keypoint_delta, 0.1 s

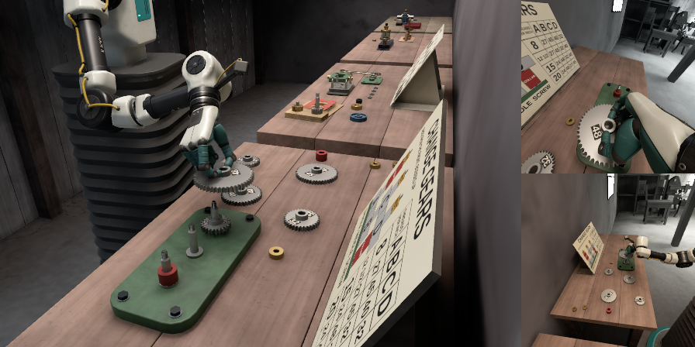R -81 356 734, 40 90 -20, -44 0 -90, 13, tips 17 27 108, 18 65 109, 6 45 63, -10 43 56, -22 42 51. Base. Camera 1354, -1 44 90, 100 3 0

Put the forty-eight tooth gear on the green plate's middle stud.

R500497500494501489505501511t504524486i505477485m500500500r500500500l501499500 B500500500
